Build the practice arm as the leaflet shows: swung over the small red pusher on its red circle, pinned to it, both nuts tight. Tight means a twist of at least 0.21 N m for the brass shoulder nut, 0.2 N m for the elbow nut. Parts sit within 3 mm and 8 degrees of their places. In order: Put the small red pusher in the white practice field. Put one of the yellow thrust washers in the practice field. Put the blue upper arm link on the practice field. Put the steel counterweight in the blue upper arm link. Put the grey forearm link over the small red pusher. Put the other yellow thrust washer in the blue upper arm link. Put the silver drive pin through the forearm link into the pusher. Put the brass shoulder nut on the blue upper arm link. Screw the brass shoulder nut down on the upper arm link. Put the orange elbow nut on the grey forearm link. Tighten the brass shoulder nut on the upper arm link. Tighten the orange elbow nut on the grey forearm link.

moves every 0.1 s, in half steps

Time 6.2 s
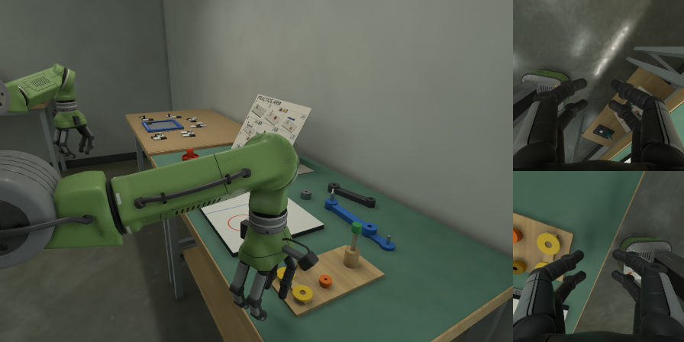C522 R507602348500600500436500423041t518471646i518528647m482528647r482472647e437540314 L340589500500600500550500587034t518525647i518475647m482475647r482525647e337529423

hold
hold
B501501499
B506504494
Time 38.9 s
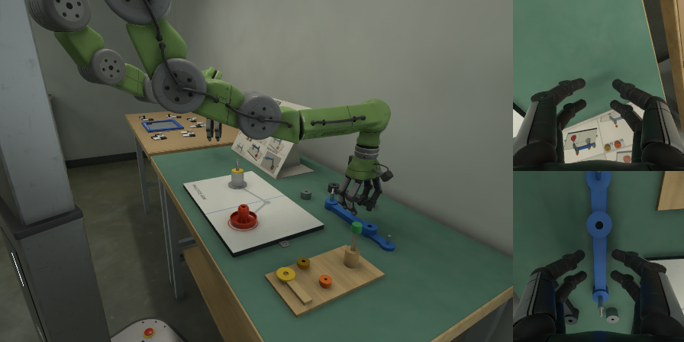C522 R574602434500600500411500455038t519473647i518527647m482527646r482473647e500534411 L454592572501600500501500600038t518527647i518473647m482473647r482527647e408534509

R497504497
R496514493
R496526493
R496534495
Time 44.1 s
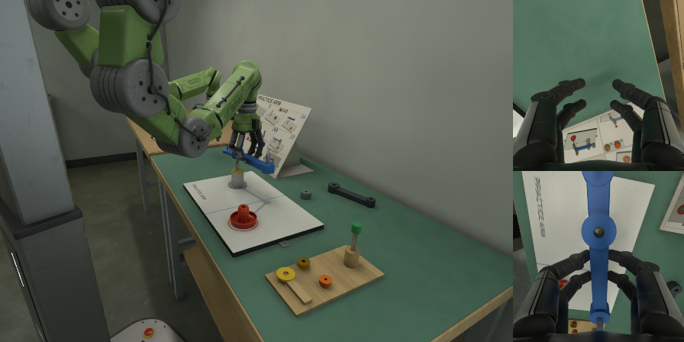C522 R494583478500600500577500563019t519484646i518519646m482519646r482483646e458548415 L454593572501600500501500600038t518527647i518473647m482473647r482527647e408535509

Re493464490 Le503490503
Re493466490
Rm500465481r500535481e493466490
hold
hold
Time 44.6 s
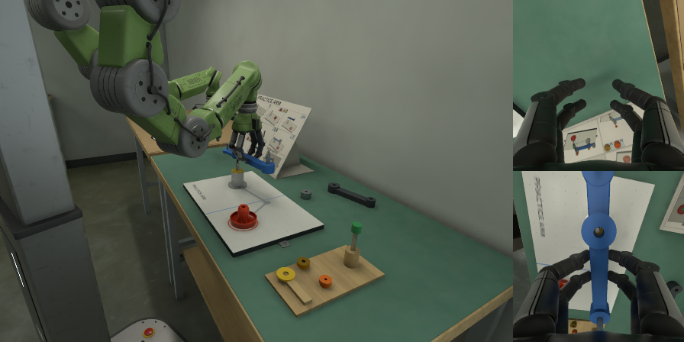C522 R494583478500600500577500563019t519484646i518519646m482519646r482483646e458548415 L454593572501600500501500600038t518527647i518473647m482473647r482527647e408534509

R498500494500498500500
R496504493502496499500t500525487i500465481m500467483r500532483
R496510495t500522490i500469485m500471487r500528487
R497518497t500519491i500471487m500474489r500525489e499508498
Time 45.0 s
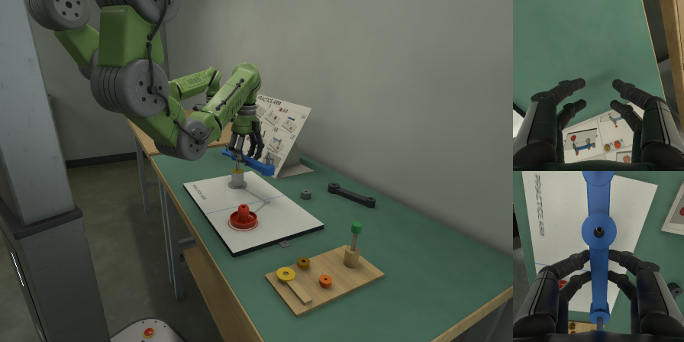C522 R494585477500600501576500565020t519484646i518519646m482519646r482483646e458549414 L454592572501600500501500600038t518527647i518473647m482473647r482527647e408534509

R499528498t499518492i500473488m500476490r500523490e497506497
R499532498t499517493i500475489m500478491r500522491
R499534498t500516493i500476490m500479491r500521492
R498532499t500512495i500482493m500484494r500516494
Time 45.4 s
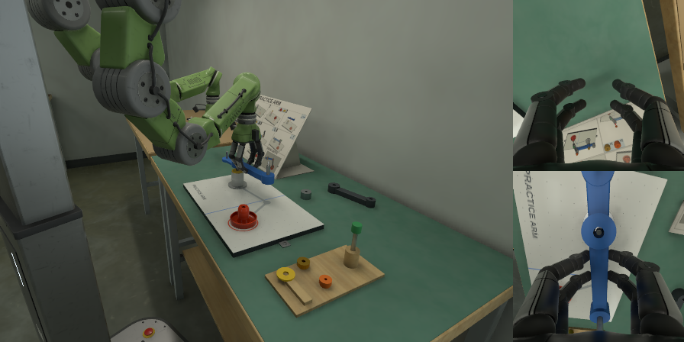C522 R494592477500600500576500565020t519483646i518519646m482519646r482483646e457552413 L454593572501600500501500600038t518527647i518473647m482473647r482527647e408534509

R498524499t500504498i500494498m500494498r500506498
R498514499t500499500i500501500m500501500r500500499
R497506497t500499500i500501500m500501500r500499500
Rt500498500i500501500m500501500r500499500
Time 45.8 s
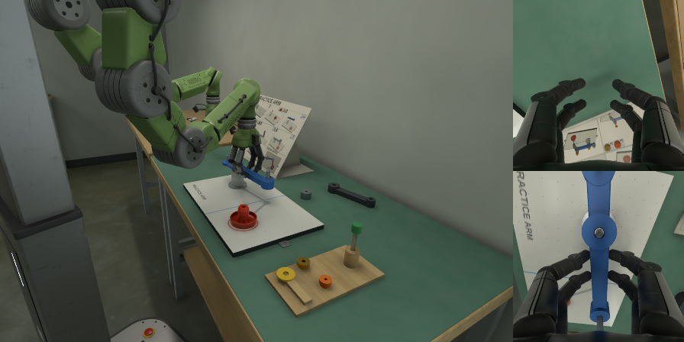C522 R494595477500600501576500565024t518482646i518522647m482521647r482481646e457554412 L454592572501600500501500600038t518527647i518473647m482473647r482527647e408534509

Rt500498500i500501500m500502500r500498500
R499500498t500494500i500505500m500505500r500494500
Rt500494500i500506500m500505500r500493500
Ri500504500m500503500r500495500
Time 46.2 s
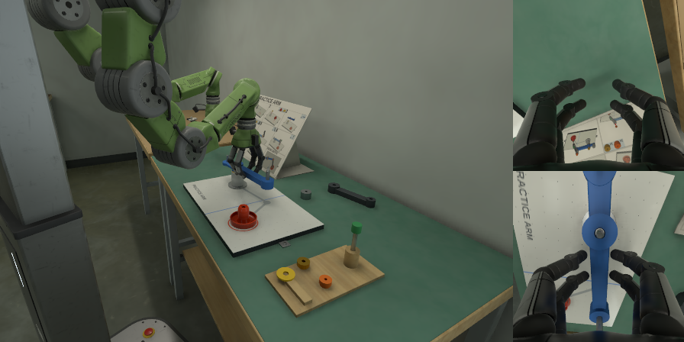C522 R494595477500600501576500565035t518476646i518527647m482526647r482475646e457554412 L454593572501600500501500600038t518527647i518473647m482473647r482527647e408534509

Ri500501500
Rt500499500i500499500
R499496498
R499482498
R499464498t500499500i500501500m500501500r500499500
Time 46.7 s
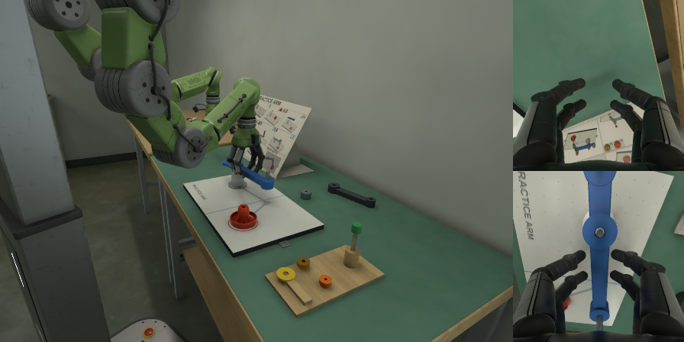C522 R494594477500600501576500565036t518474646i518526647m482526647r482474646e457553412 L454593572501600500501500600038t518527647i518473647m482473647r482527647e408534509

R506442498i500501500e508464512 Le502500501
R518428499500496500500
R551440496500490500500
R582464496498486501500
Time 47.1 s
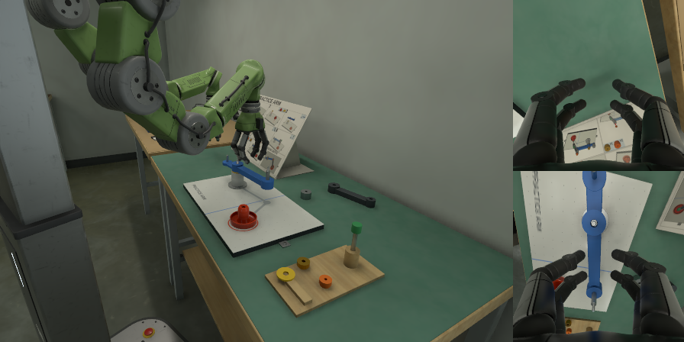C522 R499581477500600501574499567038t518473646i518527647m482527647r482473646e460545415 L454593572501600500501500600038t518527647i518473647m482473647r482527647e408534509

R605484496498482501500
R617500494499478498500
R619524494499478498500
R615546495499478498500
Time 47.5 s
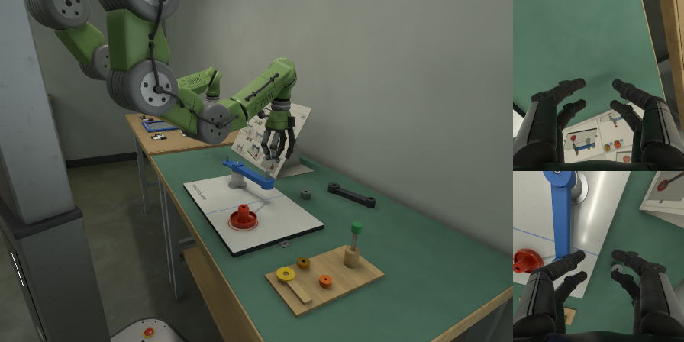C522 R523582476499600500563501577038t518473646i518527647m482527647r482473646e472541422 L454593572501600500501500600038t518527647i518473647m482473647r482527647e408534509

R605564496501480498500
R592572495501482498500
R565570494503488497500
R541560497503494497500
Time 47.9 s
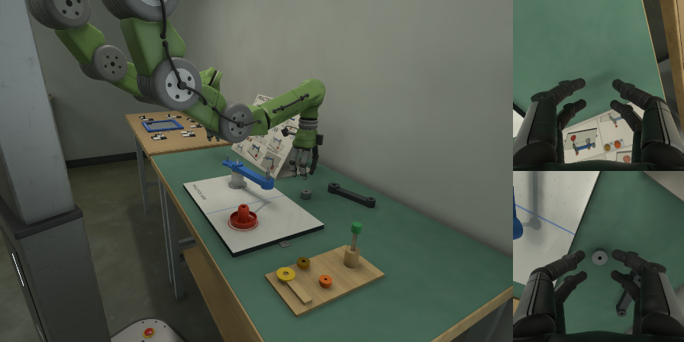C522 R542596475498600499553502585038t518473646i518527647m482527647r482473646e484542426 L454593572501600500501500600038t518527647i518473647m482473647r482527647e408534509

R516540498
R502522499501498496500
hold
hold
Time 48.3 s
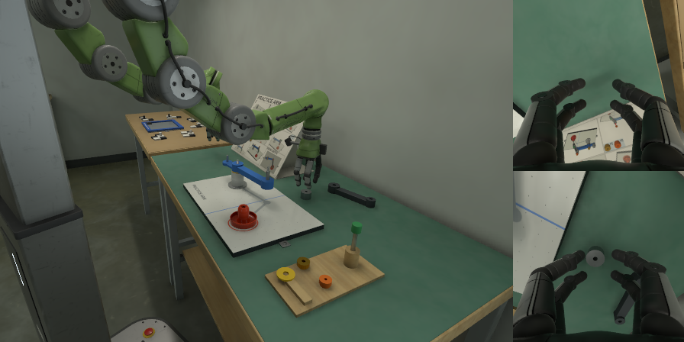C522 R545602475500600499551500586038t518473646i518527647m482527647r482473646e485543426 L454592572501600500501500600038t518527647i518473647m482473647r482527647e408534509

hold
R499500498
hold
hold
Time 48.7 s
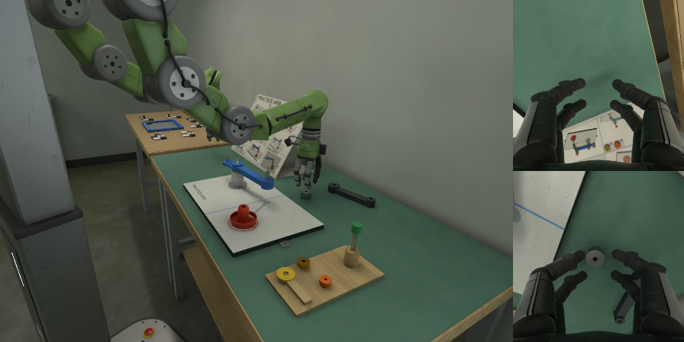C522 R545602475500600500551500586038t518473646i518527647m482527647r482473646e485543426 L454593572501600500501500600038t518527647i518473647m482473647r482527647e408534509

R498498499
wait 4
R498498499
hold
hold
R498504492
R499512488501502502500
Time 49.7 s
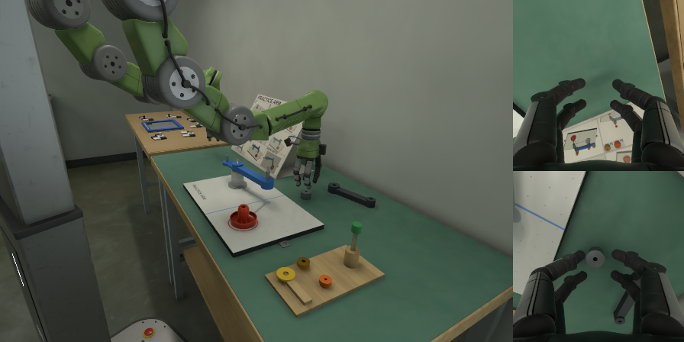C522 R545603475500600500552500586038t518473646i518527647m482527647r482473646e484543426 L454593572501600500501500600038t518527647i518473647m482473647r482527647e408534509

R499524488
R498532492
R497534497
R498530499t500502500i500497500m500497500r500502500
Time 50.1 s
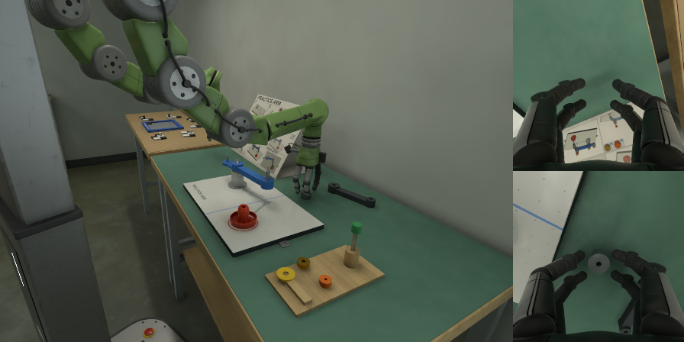C522 R545609474499600500552501585038t518473646i518527647m482527647r482473646e484544425 L454592572501600500501500600038t518527647i518473647m482473647r482527647e408534509

R498520499t500508500i500491500m500491500r500508500
R498510499t500511500i500488500m500488500r500511500
R499502498t500511500i500488500m500488500r500511500
Rt500503499i500495498m500495498r500504499
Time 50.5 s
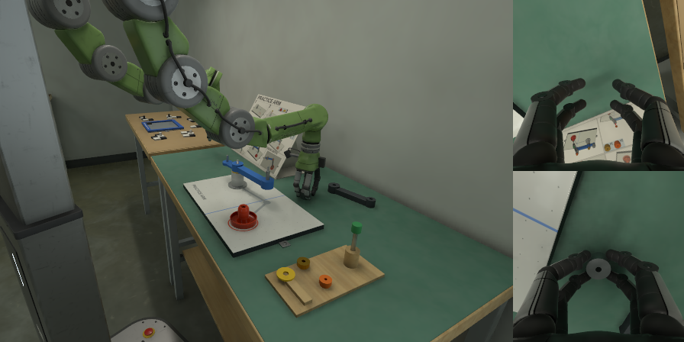C522 R545612474499600500552500585018t518484646i518517647m482517647r482482647e484545425 L454593572501600500501500600038t518527647i518473647m482473647r482527647e408534509

Rt500509496i500485493m500484493r500515494
Rt500516493i500476488m500476488r500524489
Rt500517492i500475488m500476488r500526487
hold
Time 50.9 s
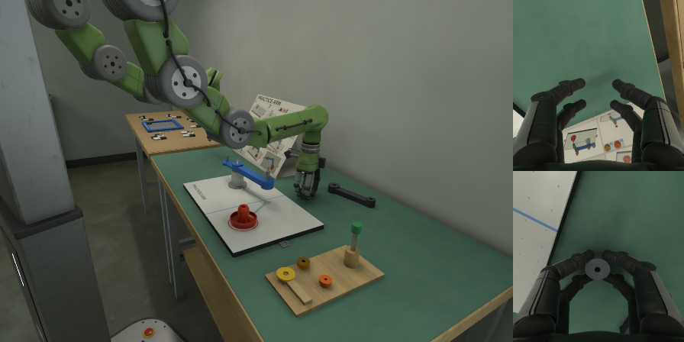C522 R545613473499600500552500585010t520487645i518513645m482511644r482487645e484545425 L454593572501600500501500600038t518527647i518473647m482473647r482527647e408534509

Rt499517492i500475488m500477489r500525487
Ri500474487m500477488r500526487
Rt498517492i500473487m500476488
Ri500472486m500476487r500527486
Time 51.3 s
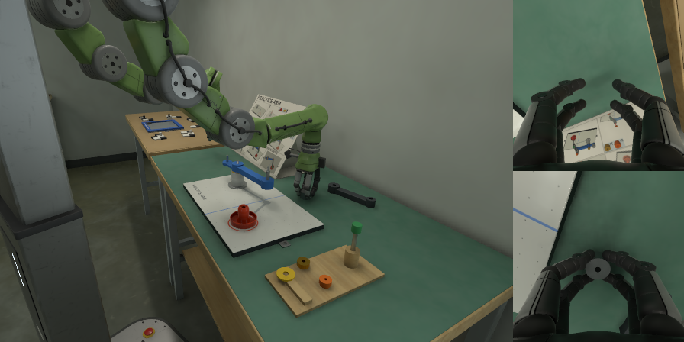C522 R545613473499600500552500585009t520488645i518513645m482511645r482487645e484545425 L454593572501600500501500600038t518527647i518473647m482473647r482527647e408534509

R498488501t498518491i500471484m500474486r500527485
R498474501i500470484r500528485
R494452500502498499500i500470483r500529484
R490426501500496500500m501473485
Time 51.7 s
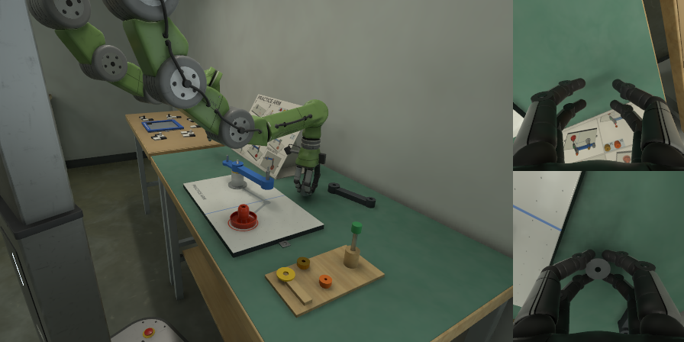C522 R544608474500600501552500586009t520488645i518513645m482511645r482487645e484544425 L454593572501600500501500600038t518527647i518473647m482473647r482527647e408534509

R469412509500488500500t498521489i501467481m501471483r501532482
R443408520500476500500i501467481m501471483r501531482
R417414529498466501500t498520489i501468481m501471483r501531482
R404420535498458501500m500470481
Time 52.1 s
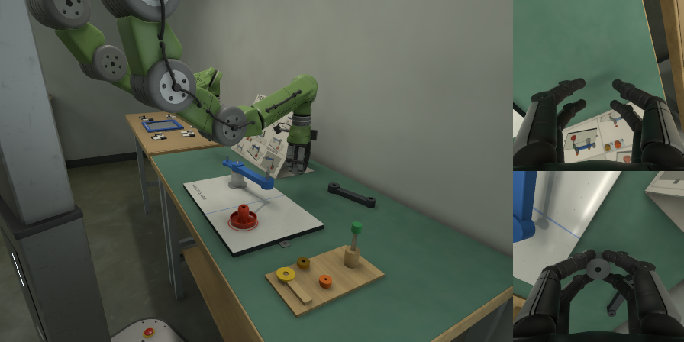C522 R534589478501600501538499593008t520489644i518513645m482511645r482488645e478543425 L454592572501600500501500600038t518527647i518473647m482473647r482527647e408534509

R395438540499454502500t498519490i500468482m500471482r500530483
R391464541499454502500
R391484541499454502500
R390494539499452502500
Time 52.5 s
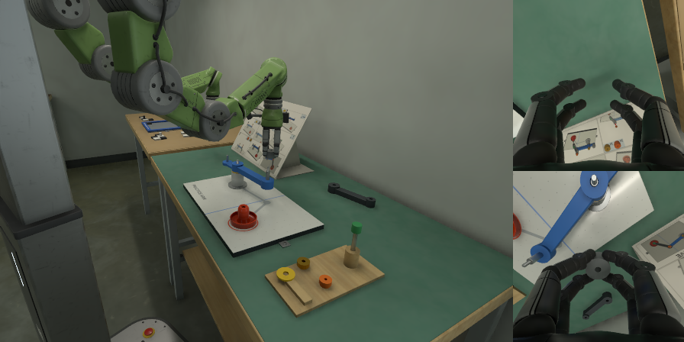C522 R512581486500600500505500600008t520489644i518513645m482511645r482488645e469541426 L454593572501600500501500600038t518527647i518473647m482473647r482527647e408534509

R389498539499452502500
R389498539500452500500
R394498538501454502500t498518490i500469482m500472483r500529483
R401500534501458502500
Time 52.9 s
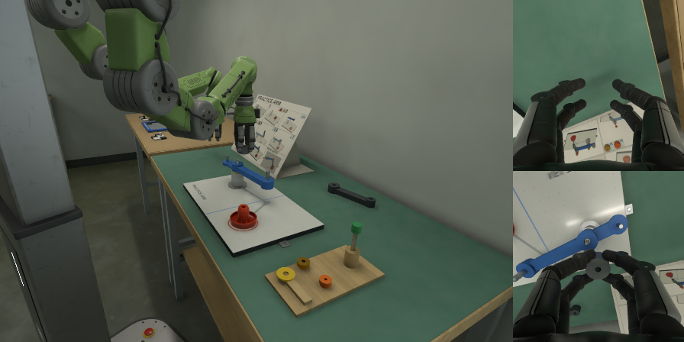C522 R488580495500600500470500596008t520489644i518513645m482510645r482488645e460541427 L454593572501600500501500600038t518527647i518473647m482473647r482527647e408534509

R421500528501466502500
R443504520501474502500
R467506509501484502500
R486508502e497500503
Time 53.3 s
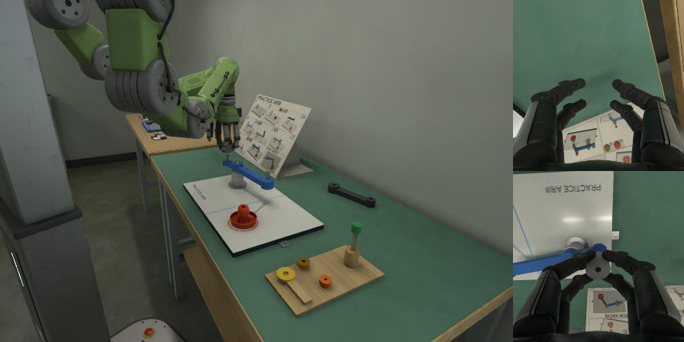C522 R476582500500600500452500588008t520489644i518513645m482511645r482488645e456541428 L454593572501600500501500600038t518527647i518473647m482473647r482527647e408534509

R496504499e501498502
Re501498502
hold
hold
hold
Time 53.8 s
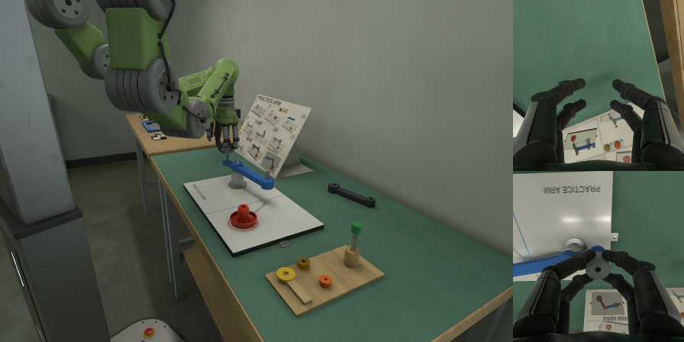C522 R475582500499600500452500588008t520489644i518513645m482510645r482488645e456541428 L454593572501600500501500600038t518527647i518473647m482473647r482527647e408534509

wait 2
R501498496
hold
R501498496
hold
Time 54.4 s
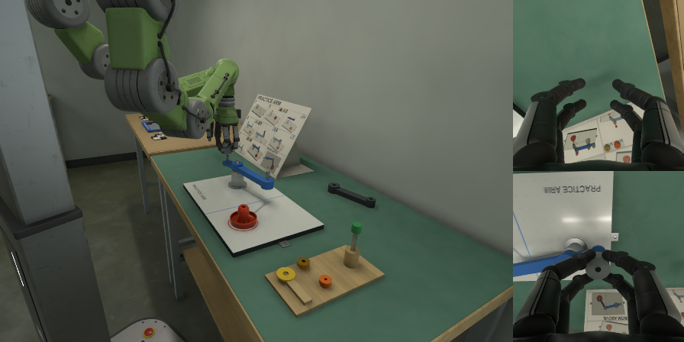C522 R475583500499600500452500588008t520489644i518513645m482510645r482488645e456541428 L454593572501600500501500600038t518527647i518473647m482473647r482527647e408534509

hold
hold
R501498498499500498500
R504500499
R504506499
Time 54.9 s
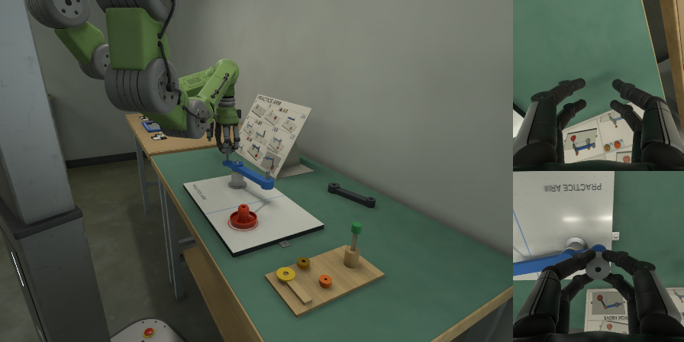C522 R476583500500600499452501588008t520489644i518513645m482510645r482488645e456541428 L454593572501600500501500600038t518527647i518473647m482473647r482527647e408534509

R501514498
R501520498
R499524496502500499500
R501526496
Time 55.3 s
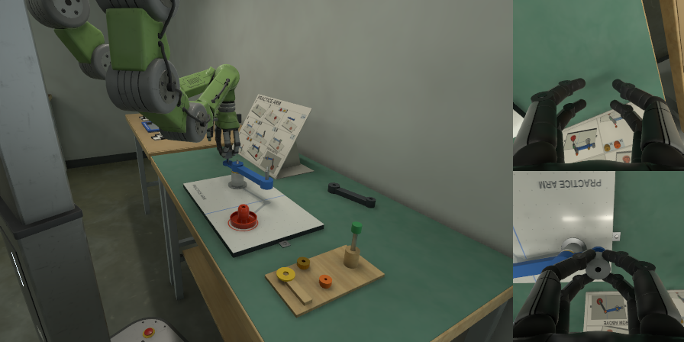C522 R476588500500600500452500588008t520489644i518513645m482511645r482488645e456543428 L454593572501600500501500600038t518527647i518473647m482473647r482527647e408534509

R501530496i500470483r500529484
R501520498t499511495i500478489m500480490r500521490
R501512496t499498500i500495498m500498498r500504498
Rt499489502i500508501m500511501r500491501
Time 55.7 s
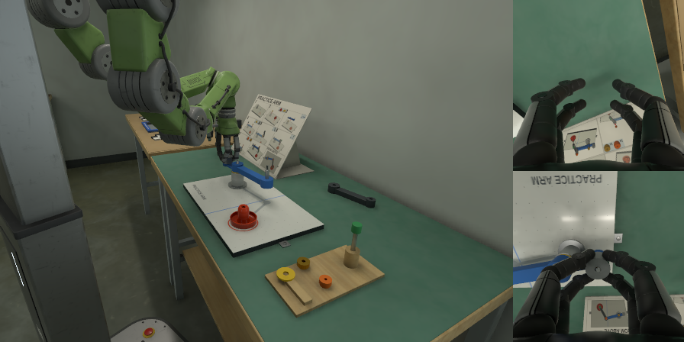C522 R476592500500600500452500588011t521487645i518514645m482512645r482487645e456545427 L454593572501600500501500600038t518527647i518473647m482473647r482527647e408534509

Rt499488502i500510501m500513502r500489502
Rt498488502i500511501m500514502r500488502
Rt498495501m500508501r500493501
Rt499499500i500502500m500502500r500498500
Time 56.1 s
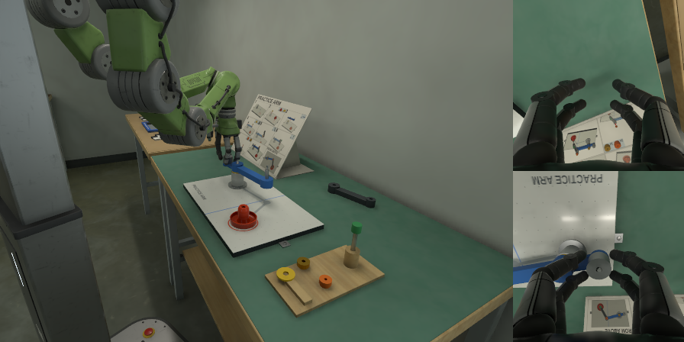C522 R476592500500600500452500588034t518475647i518525646m482525647r482475647e456545427 L454593572501600500501500600038t518527647i518473647m482473647r482527647e408534509

Rt500502500i500499500m500499500r500501500
Rm500498500
hold
R499496496
R499480496
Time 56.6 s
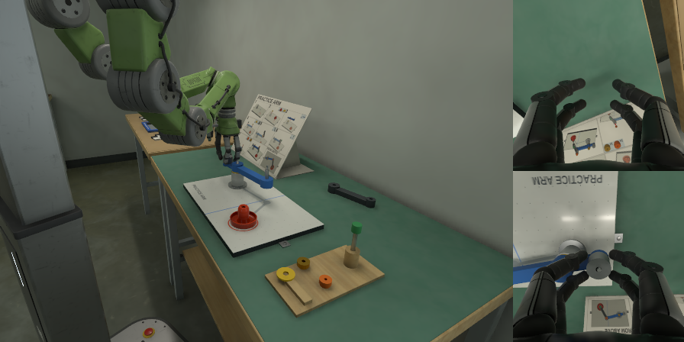C522 R476591500500600500452500588030t519477647i518523646m482523647r482477647e456545427 L454593572501600500501500600038t518527647i518473647m482473647r482527647e408534509

R499460498t500497500i500503500m500503500r500497500 L500498494
R505438495500502500500t500494500i500505500m500505500r500495500 L501498483500502500500
R515424486498508501500 L504496463500506500500
R540434464498524501500 L510496431500514500500
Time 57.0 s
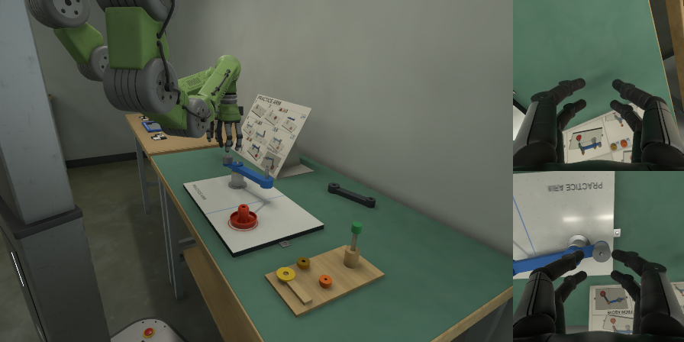C522 R478578498500600500456500590040t519472647i518528646m482528647r482472647e457540427 L455592567501600500504500600038t518527647i518473647m482473647r482527647e408535507

R563458443500538500500 L514498401500518500500
R583480427500548500500 L517500383501522502500
R590494421498552501500 L519498381501522502500
R584500429498550501500 L518500393499520502500
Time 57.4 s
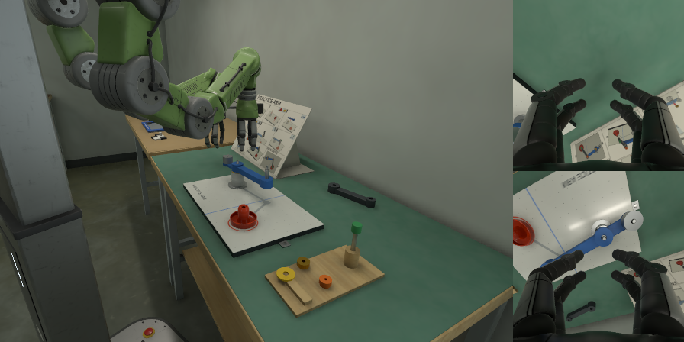C522 R496574483500600501490499599041t519471647i518528646m482528647r482472647e460539421 L459592544501600501520499598038t518527647i518473647m482473647r482527647e404544492

R571500441498542499500 L515500411498518501500
R547500460498528499500 L509500442498512501500
R527500478499516498500 L503500466498506501500
R510500491499508498500 L500500485
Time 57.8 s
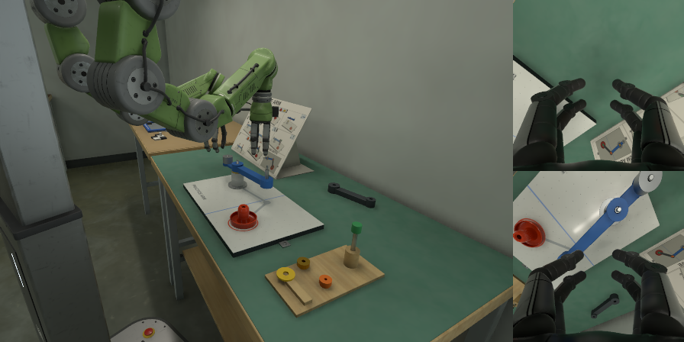C522 R505575476500600500508500600041t519471647i518528646m482528647r482472647e463539417 L461592533500600501527499596038t518527647i518473647m482473647r482527647e402546485

hold
R498498499
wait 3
Re494456493 L498498499
Re496458493
Re496458493
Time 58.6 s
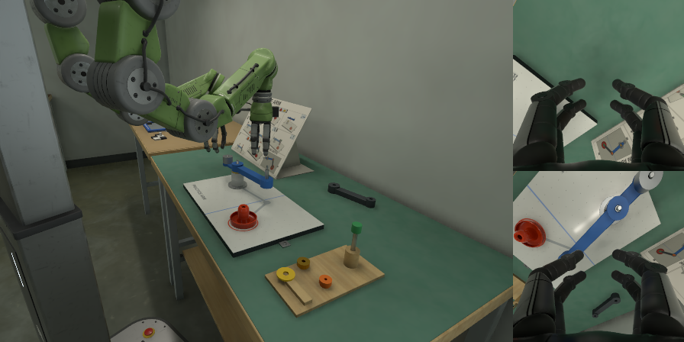C522 R505574476500600500509500600041t519471647i518528646m482528647r482472647e463539417 L461592532500600500527500596038t518527647i518473647m482473647r482527647e402546484

R498498499
Re496458493
Re496458493
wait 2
B502498497
B506494487
B513487472
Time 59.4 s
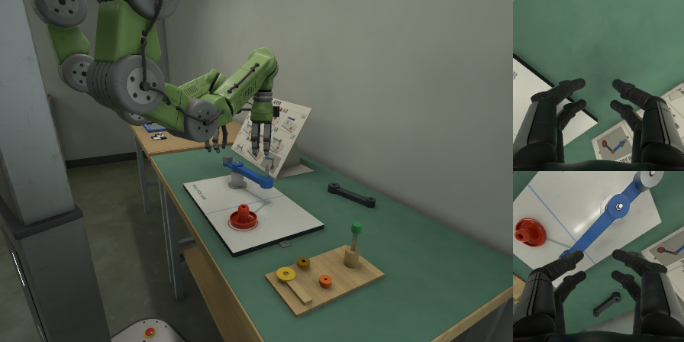C522 R507574475501600500510500599041t519471647i518528646m482528647r482472647e464539416 L463592532501600500528500596038t518527647i518473647m482473647r482527647e405546485

B519480457
R510504497 B525474445
B529469436
B532465430
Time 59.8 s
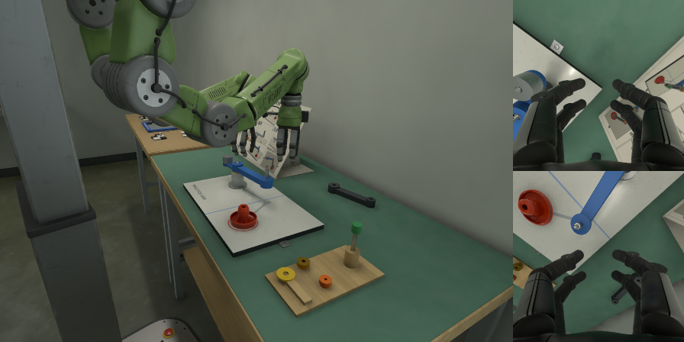C522 R530575458500600500525500597041t519471647i518528646m482528647r482472647e479539407 L495592521500600500543500590038t518527647i518473647m482473647r482527647e430546483

B533464427
B532464426
L493496496 B530466430
B528469437
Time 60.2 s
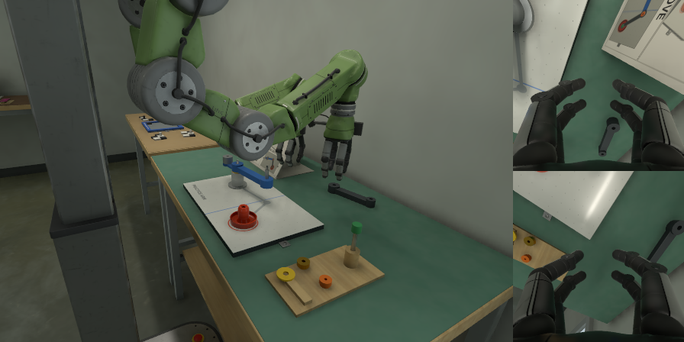C522 R557575428500600500545500589041t519471647i518528646m482528647r482472647e495539389 L537593497500600500561500579038t518527647i518473647m482473647r482527647e464547474

B524474446
B519480458
B513487471
B506494486
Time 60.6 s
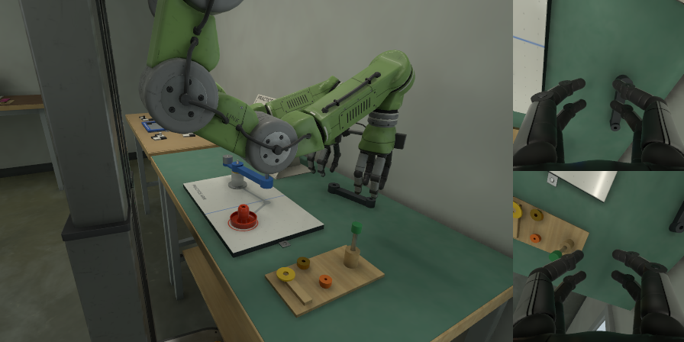C522 R570575406500600500557500582041t519471647i518528646m482528647r482472647e503539377 L559592477500600501571500571038t518527647i518473647m482473647r482527647e484547465

hold
hold
hold
hold
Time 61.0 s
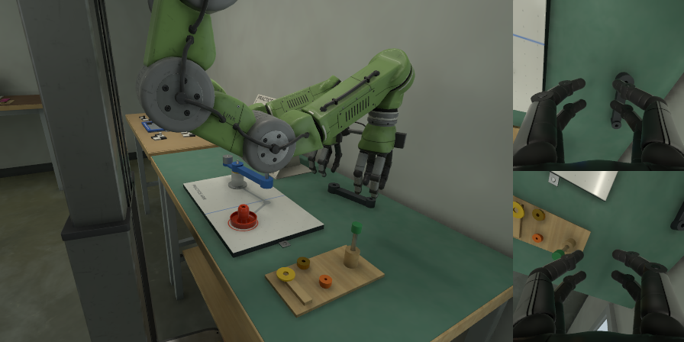C522 R569574406500600500557500582041t519471647i518528646m482528647r482472647e504539376 L558592477501600500571500570038t518527647i518473647m482473647r482527647e484547465

hold
hold
R499498498
hold
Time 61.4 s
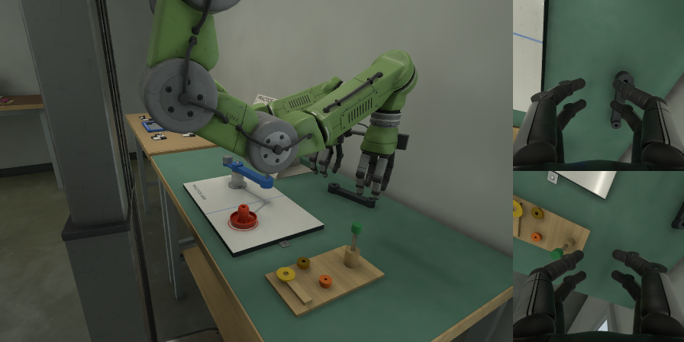C522 R570575406500600500557500582041t519471647i518528646m482528647r482472647e504539376 L560593477500600500571500570038t518527647i518473647m482473647r482527647e485546465

hold
hold
L508504500
L525510499
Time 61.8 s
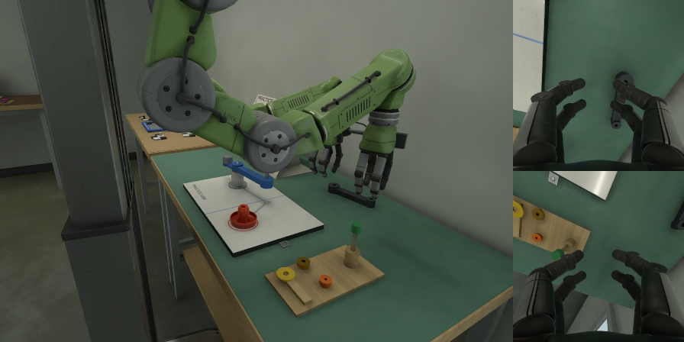C522 R569574406500600500557500582041t519471647i518528646m482528647r482472647e504539376 L560593477500600500571500570038t518527647i518473647m482473647r482527647e485546465

L548518501500502500500
L567524502
L573526500499502498500
L567526502499502498500
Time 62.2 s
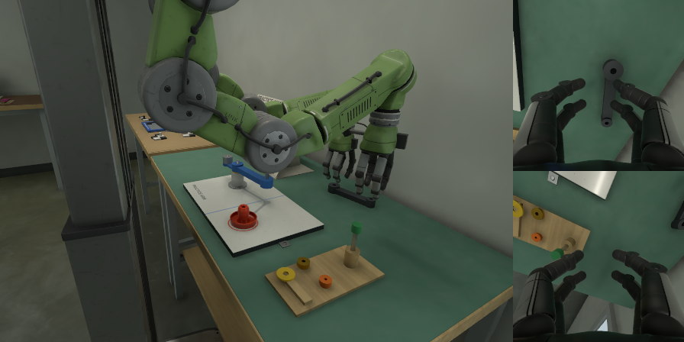C522 R570574406500600500557500582041t519471647i518528646m482528647r482472647e504539376 L573598477499600500572501569038t518527647i518473647m482473647r482527647e497542466

L550522501499502498500
L534516501
L515510500
L502504501
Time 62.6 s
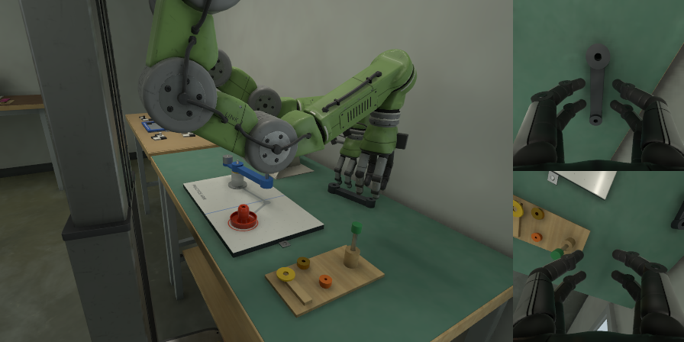C522 R570574406500600500557500582041t519471647i518528646m482528647r482472647e504539376 L581602478499600500573501569038t518527647i518473647m482473647r482527647e505537467

L498500501
hold
hold
hold
hold
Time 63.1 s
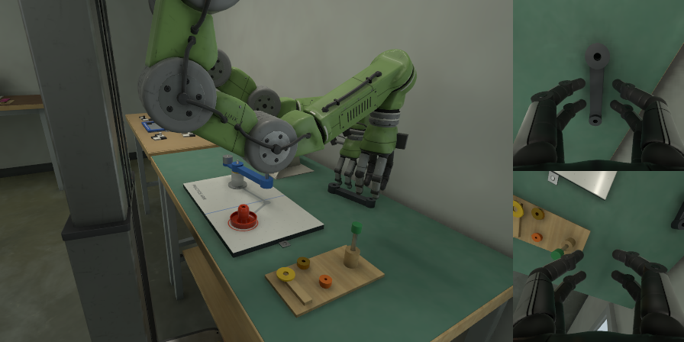C522 R570574406500600500557500582041t519471647i518528646m482528647r482472647e504539376 L581602478500600500573500569038t518527647i518473647m482473647r482527647e504537467

L498504494500502500500
L499514490
L498526492
L496534495502502499500
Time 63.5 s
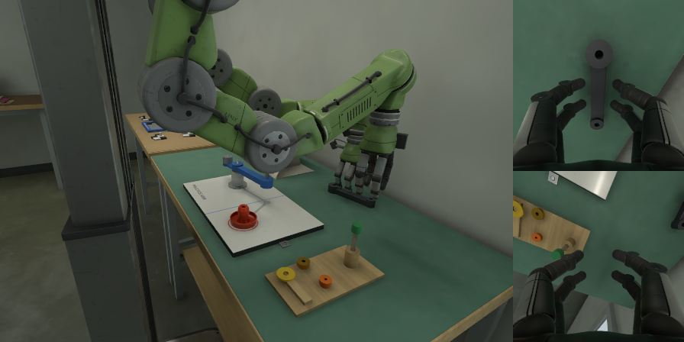C522 R570574406500600500557500582041t519471647i518528646m482528647r482472647e504539376 L581607476500600500574500568038t518527647i518473647m482473647r482527647e505537466

L497536497
L498532499t500497500i500503500m500503500r500497500
L498520501t500495500i500505500m500505500r500495500
L496512501t500495500i500505500m500505500r500495500
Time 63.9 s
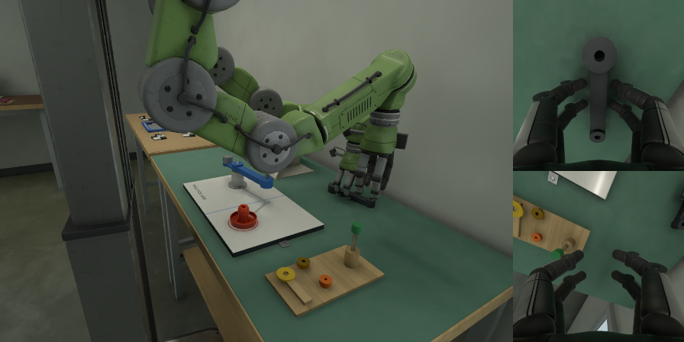C522 R570574406500600500557500582041t519471647i518528646m482528647r482472647e504539376 L581613476500600501574500567032t518524647i518476647m482476647r482524647e506537466

Lt500495500i500505500m500505500r500495500
L498500499t500495500i500505500m500505500r500495500
Lt500495500i500505500m500505500r500495500
Lt500498500i500505500m500505500r500495500
Lt500495498i500508497m500508497r500493497
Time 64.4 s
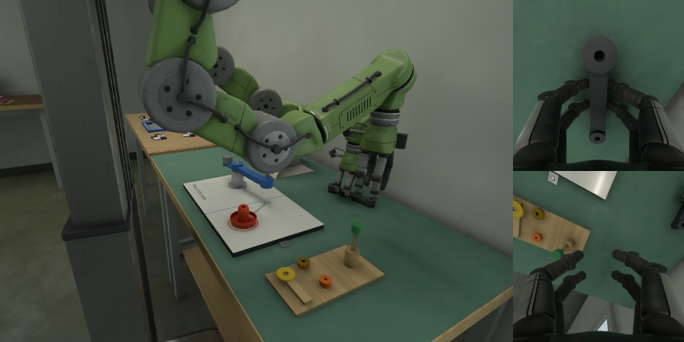C522 R570574406500600500557500582041t519471647i518528646m482528647r482472647e504539376 L581613476500600501574500567023t518519647i518480647m482480647r482519647e506537466

Lt500485493i500522490m500522490r500478490
Lt500475488i500534482m500534482r500466482
Lt500473486i500536479m500536479r500463479
R499498498 L498494501t500474487i500536480m500536480r500464480
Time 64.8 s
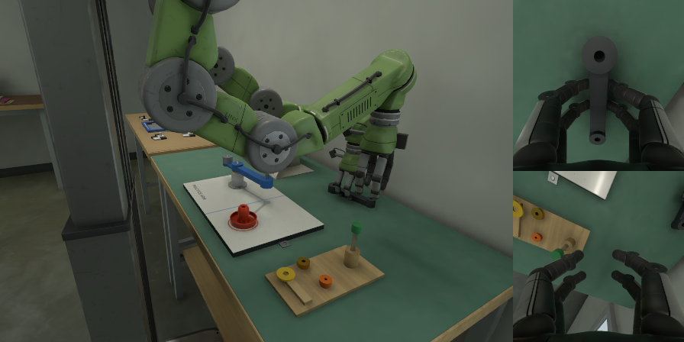C522 R570574406500600500557500582041t519471647i518528646m482528647r482472647e504539376 L581613476500600501574500567019t518517646i518482646m482482646r482518646e506537466

R503498487500504500500 L498482501
R509502473500508500500e502494493 L496466501e502500501
R520508447500516500500e502492485 L494442500e500502500
R530516421500524500500e507494479 L487422504500504500500e488504501
